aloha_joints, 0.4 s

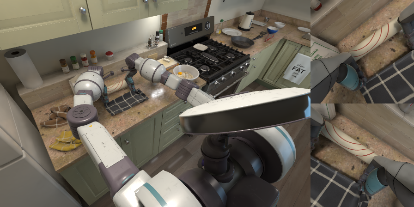R joints 94 19 -57 45 56 -89 19, 919 -197 947, -50 0 -87, 87 0 -50, 0, tips 20 47 153, 31 61 154, 6 62 154. L joints 108 9 -95 40 88 -77 32, 917 31 949, -50 0 -87, -87 1 50, 0, tips 19 -49 153, 30 -57 153, 5 -62 154. Torso joints 487. Base. Camera 32 287 1796, 55 -45 -71, -60 -80 4
[1.878, 0.156, -1.659, 0.702, 1.533, -1.338, 0.554, 0.00, 0.019, -0.049, 0.153, 0.030, -0.057, 0.153, 0.005, -0.062, 0.154, 1.642, 0.325, -0.987, 0.784, 0.980, -1.560, 0.335, 0.00, 0.020, 0.047, 0.153, 0.031, 0.061, 0.154, 0.006, 0.062, 0.154, 0.487, 0.000, 0.000, 0.000]

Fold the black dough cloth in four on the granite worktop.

[1.880, 0.155, -1.656, 0.694, 1.533, -1.341, 0.547, 0.12, 0.022, -0.035, 0.153, 0.031, -0.079, 0.155, 0.006, -0.080, 0.154, 1.648, 0.326, -0.984, 0.773, 0.980, -1.561, 0.324, 0.13, 0.022, 0.035, 0.153, 0.030, 0.080, 0.156, 0.006, 0.079, 0.154, 0.487, 0.000, 0.000, 0.000]
